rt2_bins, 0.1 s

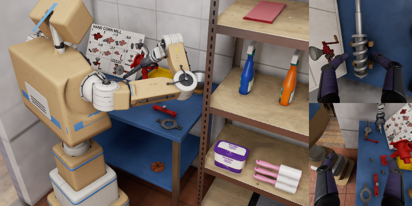R 355 -29 337, -18 76 -63, 96 28 7, 126, tips 0 -74 146, 0 74 147. L 444 603 38, 37 -7 -92, -90 -27 -34, 55, tips 0 35 146, 0 -36 147. Base. Camera -499 -1128 1104, 54 61 -57, 74 -68 -2

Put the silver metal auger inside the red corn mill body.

0 128 128 128 128 128 128 0 128 128 128 128 128 128 128 128 128 128 128 128 188 128 124 128 128 131 128 128 128 128
